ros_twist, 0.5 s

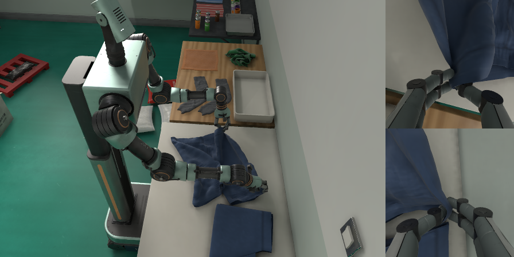R 690 -164 107, 61 20 -77, 79 -4 61, 0, tips 0 -9 145, 12 2 147, -12 2 146. L 508 245 71, 15 -16 -98, -98 -15 -12, 0, tips 0 11 146, 12 -1 147, -12 -3 146. Base. Camera 392 -906 1336, -4 67 -74, 100 7 1

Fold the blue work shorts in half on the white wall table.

right_twist: {linear: {x: 0.031, y: 0.026, z: -0.059}, angular: {x: 0.01, y: -0.10, z: 0.00}}
right_gripper: {position: 0.000}
right_thumb: {thumb_x: 0.000, thumb_y: 0.000, thumb_z: 0.000}
right_index: {index_x: 0.000, index_y: 0.000, index_z: 0.000}
right_middle: {middle_x: 0.000, middle_y: 0.000, middle_z: 0.000}
left_twist: {linear: {x: 0.018, y: 0.023, z: -0.036}, angular: {x: 0.00, y: 0.00, z: 0.00}}
left_gripper: {position: 0.000}
left_thumb: {thumb_x: 0.000, thumb_y: 0.000, thumb_z: 0.000}
left_index: {index_x: 0.000, index_y: 0.000, index_z: 0.000}
left_middle: {middle_x: 0.000, middle_y: 0.000, middle_z: 0.000}
cmd_vel: {linear: {x: 0.000, y: 0.000}, angular: {z: 0.000}}
